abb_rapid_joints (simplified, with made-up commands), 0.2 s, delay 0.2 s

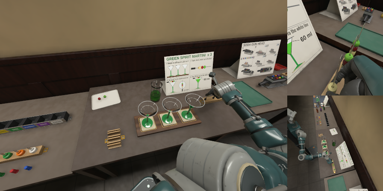R joints 127 132 -118 97 33 -64 91, 231 -735 903, 42 -12 -90, -27 -96 0, 5, tips 17 33 123, 16 60 125, 6 45 63, -10 43 56, -22 41 51. Torso joints 697. Base. Head -38 46. Camera 112 -53 1420, 55 -43 -72, -61 -79 0
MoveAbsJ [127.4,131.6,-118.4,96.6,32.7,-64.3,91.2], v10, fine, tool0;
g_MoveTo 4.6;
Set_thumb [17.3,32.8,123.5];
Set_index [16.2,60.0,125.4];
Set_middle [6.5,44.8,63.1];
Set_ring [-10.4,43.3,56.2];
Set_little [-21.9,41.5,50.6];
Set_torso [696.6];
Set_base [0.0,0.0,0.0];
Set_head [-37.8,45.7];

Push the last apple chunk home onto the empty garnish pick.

MoveAbsJ [126.9,131.4,-117.8,96.7,33.5,-65.2,90.9], v20, fine, tool0;
g_MoveTo 0.0;
Set_thumb [17.6,40.9,121.5];
Set_index [17.2,52.0,123.4];
Set_middle [6.5,44.9,63.3];
Set_ring [-10.5,43.5,56.0];
Set_little [-21.4,41.0,50.9];
Set_base [0.0,0.2,0.0];
Set_head [-37.6,45.8];
